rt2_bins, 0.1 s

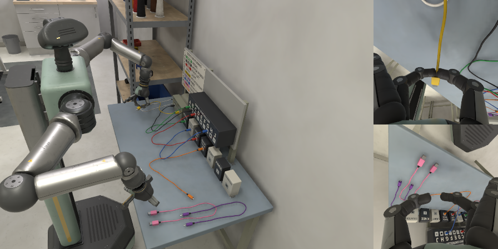R 272 -451 153, 28 26 -92, -52 85 8, 16, tips 0 -18 129, 23 101 131, 0 16 130, -23 102 129. L 435 320 93, -22 -13 -97, 75 -66 -9, 0, tips 0 11 129, 23 -102 130, 0 -7 130, -23 -104 128. Base. Camera 99 -1102 1020, 36 73 -59, 92 -39 8

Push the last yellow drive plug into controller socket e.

0 128 128 128 128 128 128 223 128 128 128 128 128 128 128 128 128 128 128 128 129 118 133 128 128 142 255 128 128 128 128 128 128 128 128 128 128 128 128 128 128 128
